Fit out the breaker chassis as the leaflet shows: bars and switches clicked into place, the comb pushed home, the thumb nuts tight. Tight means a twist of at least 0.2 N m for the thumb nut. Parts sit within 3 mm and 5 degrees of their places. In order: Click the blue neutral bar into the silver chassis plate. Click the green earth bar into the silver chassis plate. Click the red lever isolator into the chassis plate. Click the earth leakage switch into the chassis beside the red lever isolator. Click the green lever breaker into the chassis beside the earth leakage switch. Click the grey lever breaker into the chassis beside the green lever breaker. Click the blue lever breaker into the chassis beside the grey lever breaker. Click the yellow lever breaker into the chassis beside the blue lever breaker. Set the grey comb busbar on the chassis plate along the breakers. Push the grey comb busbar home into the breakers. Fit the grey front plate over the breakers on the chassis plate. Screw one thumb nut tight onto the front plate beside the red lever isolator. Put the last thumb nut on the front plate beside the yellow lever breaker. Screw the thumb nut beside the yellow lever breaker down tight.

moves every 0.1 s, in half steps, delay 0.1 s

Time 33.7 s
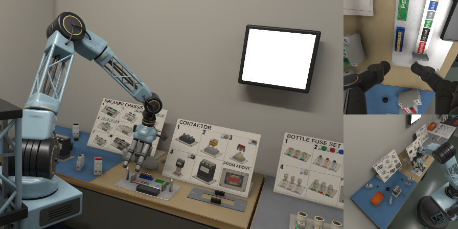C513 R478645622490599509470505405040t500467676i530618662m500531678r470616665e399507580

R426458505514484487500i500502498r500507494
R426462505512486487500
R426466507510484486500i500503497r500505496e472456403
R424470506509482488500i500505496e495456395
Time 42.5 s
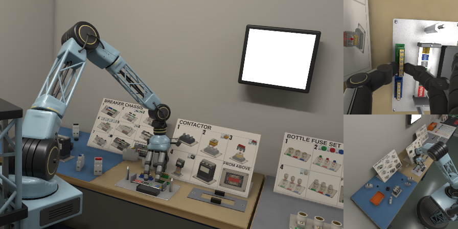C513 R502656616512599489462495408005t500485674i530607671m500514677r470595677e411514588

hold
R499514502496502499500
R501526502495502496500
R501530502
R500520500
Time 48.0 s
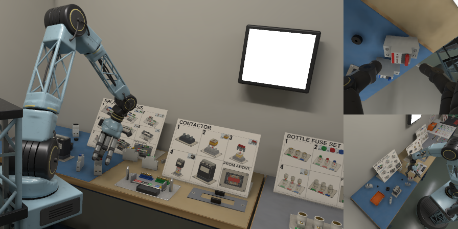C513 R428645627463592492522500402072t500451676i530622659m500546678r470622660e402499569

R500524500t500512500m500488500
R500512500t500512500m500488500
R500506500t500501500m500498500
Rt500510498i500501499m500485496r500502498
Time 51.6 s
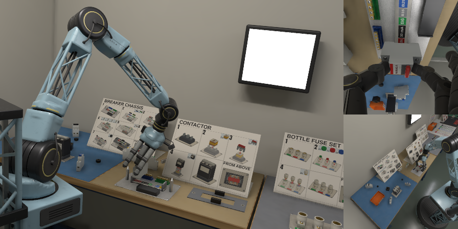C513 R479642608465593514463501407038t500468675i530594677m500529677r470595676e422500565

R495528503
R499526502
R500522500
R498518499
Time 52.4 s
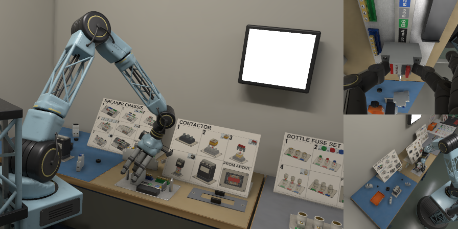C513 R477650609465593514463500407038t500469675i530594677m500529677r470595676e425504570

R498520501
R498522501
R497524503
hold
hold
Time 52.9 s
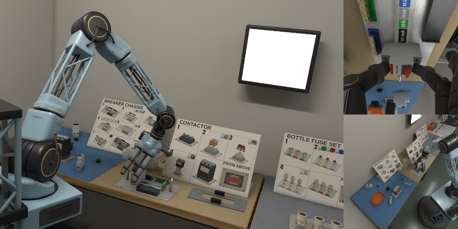C513 R477650609465593514463501407038t500469675i530594677m500530677r470595676e425504570

R498514501t500518494m500471490
R500502500t500499500m500499500
R500500500m500500501
R500498500
R500494500t500499500m500499500
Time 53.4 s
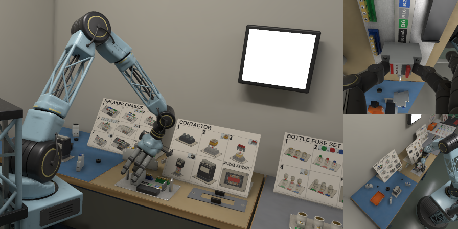C513 R477650609465593514463500407041t500467675i530594677m500531677r470595676e425504570

R499486502502500499500i500502499m500501500r500502499e491492495
R497462503t500495500i500504498m500504499r500504498
R489444509503498497500t500491500i500516491m500509499r500516491
R466444534508498488500t500488501i500519489m500512500r500520489
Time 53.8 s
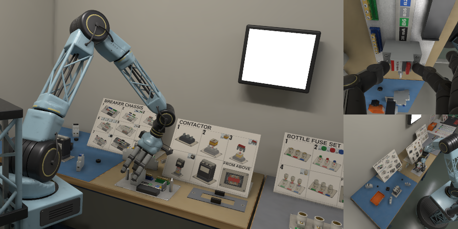C513 R477647609466593515463501407044t500466675i530596676m500533678r470596675e423502568

R440458562512496478500t500487501i500519488m500512501r500517490
R420470582516496473500t500487501i500515489m500511501r500512492
R417476585516494471500t500487500i500511491m500511500r500510492
R417478583516494473500t500487500i500508494m500512500r500508493
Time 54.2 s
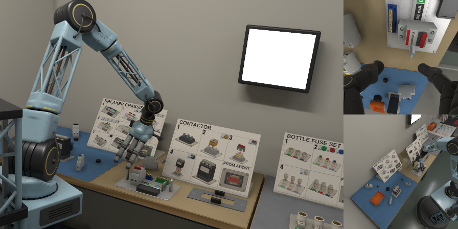C513 R467638620478595521467513407071t500453676i530616664m500546678r470616664e411494557

R417478583515494475500t500487500m500512500r500506495
R417478585513492476500t500489500m500510500
R417476583512490478500
R417474583511490482500
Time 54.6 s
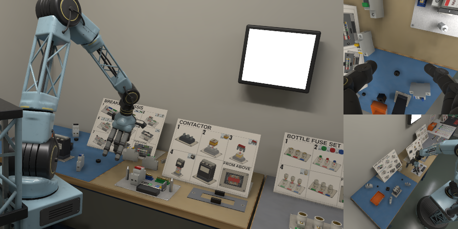C513 R451633637494595530475527407098t500439676i530624657m500560678r470624657e400490550

R418474581511490484500e450504501
R418472579508488488500
R416470579505486489500
R419468577505486491500
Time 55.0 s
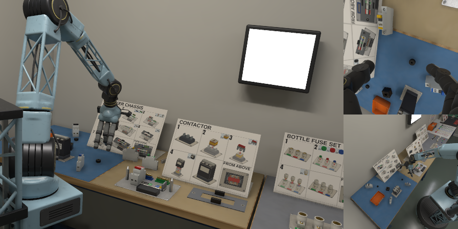C513 R436629652502594535484535408104t500435676i530624657m500563678r470625657e390491550

R416470579504486493500
R416470579504484495500
R418470579503484497500
R422476580503484497500
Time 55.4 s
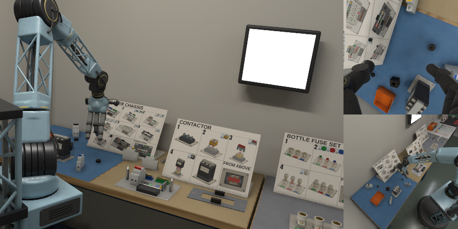C513 R417621671504593538498538407104t500435676i530624657m500563678r470625657e381493554

R421482586501484498500
R423492591501484498500
R427500592498484499500
R433508594498484499500
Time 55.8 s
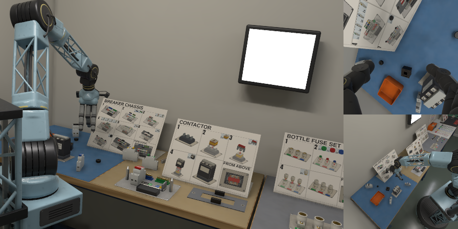C513 R401618689502593538509537408104t500435676i530624657m500563678r470625657e374499563

R436514597498486499500
R440524598498488499500
R444530599496488501500
R450538598496488501500
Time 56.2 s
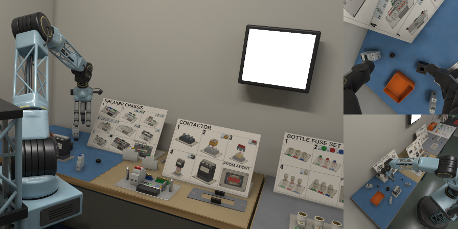C513 R387620708499594535518535408104t500435676i530624657m500563678r470625657e368511579

R454544599496490501500
R455546598496490501500
R458544594497490503500
R462542587497492503500
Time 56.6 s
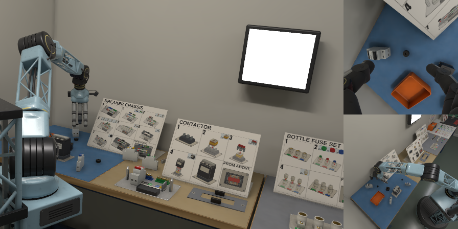C513 R378628726497595531524530408104t500435676i530624657m500563678r470625657e366530597

R468538578497492503500
R468534572498492501500
R473530563498494501500
R477524554499496502500
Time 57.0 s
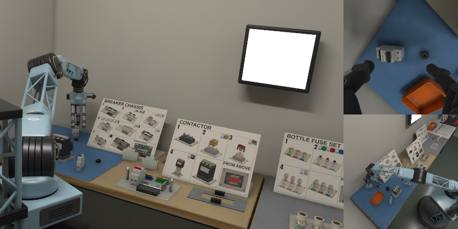C513 R370637745494596526530526408104t500435676i530624657m500563678r470625657e370552613

R480520544499496502500
R484518537499496502500
R489514524
R497506512501498502500
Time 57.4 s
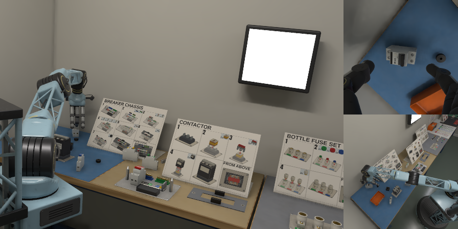C513 R365641755493597524533525409104t500435676i530624657m500563678r470625657e376574623

hold
hold
R500504500t500503500
R501522498t500506500m500497500
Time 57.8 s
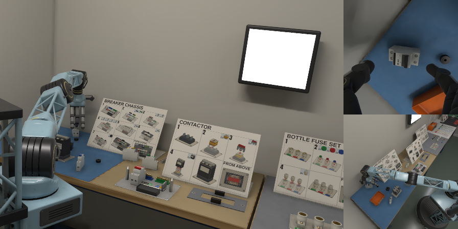C513 R365642756492597524533525409104t500435676i530624657m500563678r470625657e378578624

R501538496500502500500t500509500m500493500
R503550497t500511500m500490500
R502548499m500488500
R502538499m500488500
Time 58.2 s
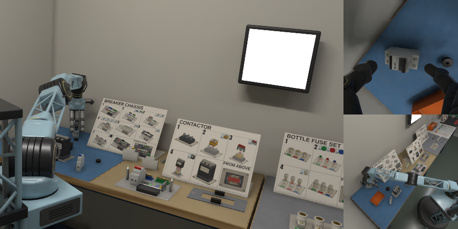C513 R365648756492597524532525409095t500441676i530624657m500559678r470625657e376577624

R500524500t500504500m500488500
R500512500t500505500m500488500
R500506500t500508500m500495500
Rt500510500m500500499
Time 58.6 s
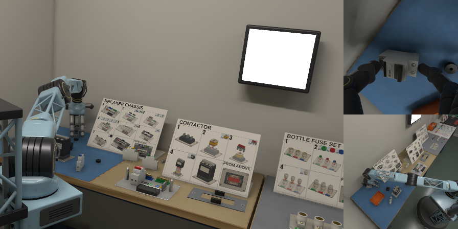C513 R365655756492597524532525409072t500448676i530624657m500544678r470625657e375579624

R500500500499500502500t500502500m500499500
Rt500509498i500499501m500482496r500497503
Rt500522495i500496504m500460488r500493506
Rt500536489i500492507m500445476
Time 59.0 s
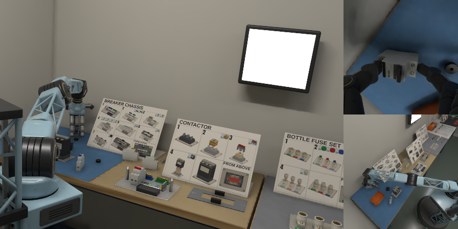C513 R365655756491597524532525409064t500454676i530624657m500541678r470625657e376579624

Rt500537489i500491507m500446476r500492506
Rt500538488i500492506m500445475r500492506
Ri500492506m500446476r500492506
R501494498t500535490i500492505m500447477r500492505
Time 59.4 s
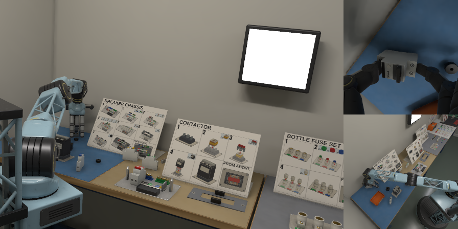C513 R365655756491597524532525409059t500456675i530615665m500538677r470616664e376579624

R501472496t500534490i500492505r500492505
R504448493i500493504m500448478r500492505
R512438478502502499500t500533490i500493504r500492505
R518448463502504499500i500493504m500449478r500492504e465402461
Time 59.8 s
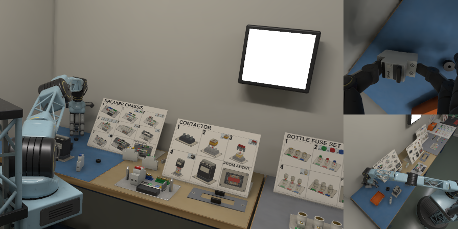C513 R365651756491597524532525409059t500456675i530606671m500539678r470606671e376576623

R519454453502506499500i500494503e454402454
R526456449502506499500t500533491i500496502m500449479e457410451
R533454439503506497500i500497501r500496502e460404441
R538450428505506497500i500497501e456402434
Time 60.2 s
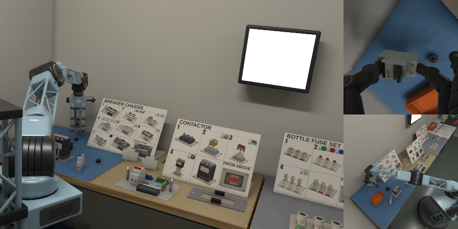C513 R369642747493596526529527408059t500456675i530599675m500539678r470598675e368556615

R539444417505508497500e460400427
R543444412505510497500i500497501e472400422
R547442409505510497500
R548442407503510497500
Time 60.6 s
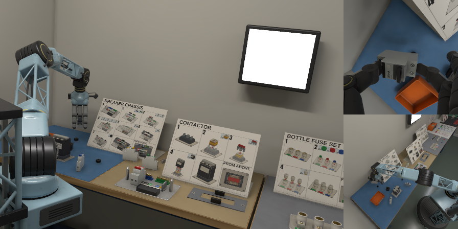C513 R377631731496595531525531408059t500456675i530596676m500539678r470595676e361535600

R547444409503508497500
R547448409503508497500
R554454409503510497500
R556460408502512499500
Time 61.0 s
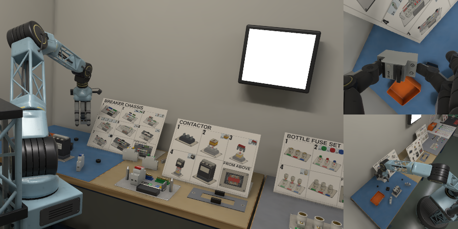C513 R387620712499594534520534408059t500456675i530594676m500539678r470595677e361517582

R560468409502512499500
R564472408501510498500
R568480409501510498500
R572488412501512498500
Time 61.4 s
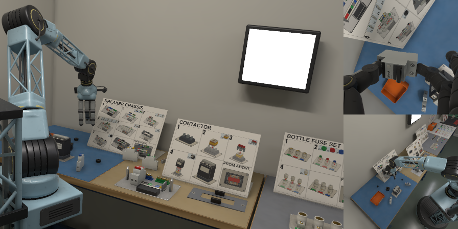C513 R399614693502593537513536408059t500457675i530594676m500539678r470595677e365503566

R573496414500512500500e523466446
R577500415498512499500e526470451
R578508418498512499500
R580512418498514499500
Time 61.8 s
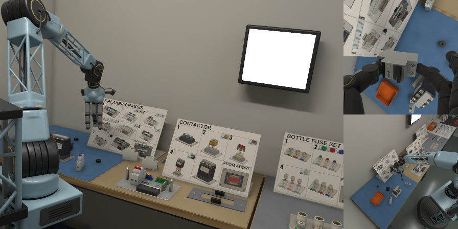C513 R412612677505592538506537407059t500457675i530594676m500539678r470595677e371495554

R580516418498514499500
R580516420498512499500
R579518422498512501500
R581518423498512501500
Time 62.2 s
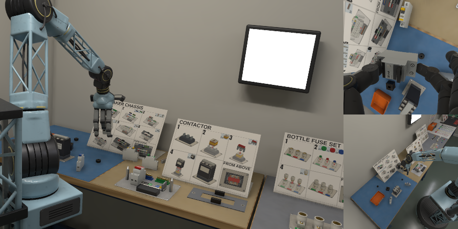C513 R430616658509593536497537407059t500457675i530594676m500539678r470595677e379490546

R582518421498512501500
R582518421498510501500
R582518421496510501500
R583518423495512503500
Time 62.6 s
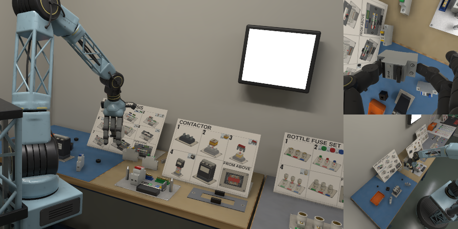C513 R445619644510593535490536407059t500457675i530594676m500539678r470595677e387487540

R581520424495512503500
R583520425495510503500
R583520423495510503500
R585518424495510503500
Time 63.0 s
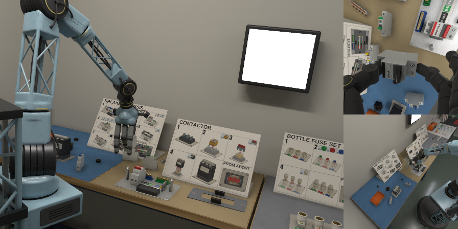C513 R464624626511594531482533407059t500457675i530594676m500539678r470595677e394486538

R585520424493510502500
R583524425493510504500e524512535
R576536427495512505500
R563548434495514505500
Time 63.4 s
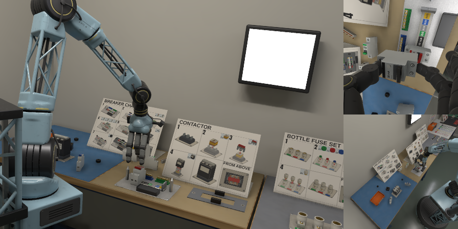C513 R479627613510596528475529408059t500457675i530594676m500539678r470595677e400488542

R533558455495512503500e535516540
R499560479498510501500
R480550497
R479534502500504500500
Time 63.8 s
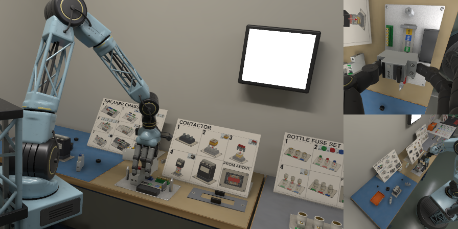C513 R488640601509597524466525410059t500456675i530594676m500539678r470595677e407491550

R488516505t500532491
hold
hold
hold
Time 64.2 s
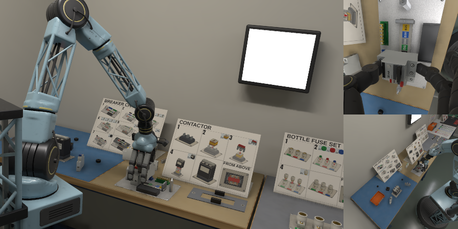C513 R486644601509597524464525410059t500456675i530594676m500539678r470595677e408492553

R495506505496500501500
R490514508493500502500
R490524508
R495526503
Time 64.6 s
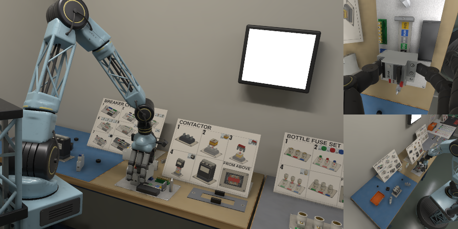C513 R484647602508598520464522409059t500456675i530594676m500539678r470595677e407493556

R498526499
R498524499
R498518499
R501512498
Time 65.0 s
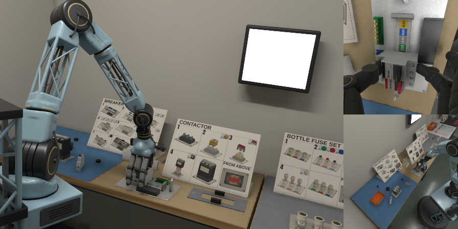C513 R484652603508598520464522409059t500456675i530594676m500539678r470595677e409495560

R500510500
R500512500
R500514500
R501518502
